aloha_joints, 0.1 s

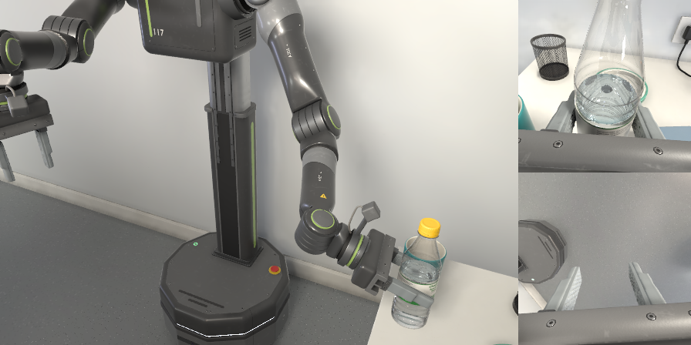R joints 77 -10 31 8 -104 136, 676 27 288, 0 0 -100, 94 -34 0, 57. L joints 25 35 46 -41 -73 98, 496 721 123, -6 95 -31, 100 7 0, 56. Torso joints 820. Camera 1107 704 673, -77 -38 -51, -43 90 -1
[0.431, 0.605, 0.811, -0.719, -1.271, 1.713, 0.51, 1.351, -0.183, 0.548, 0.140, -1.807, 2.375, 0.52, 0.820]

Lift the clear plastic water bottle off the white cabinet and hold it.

[0.424, 0.611, 0.843, -0.710, -1.290, 1.695, 0.47, 1.351, -0.183, 0.547, 0.140, -1.806, 2.375, 0.52, 0.821]
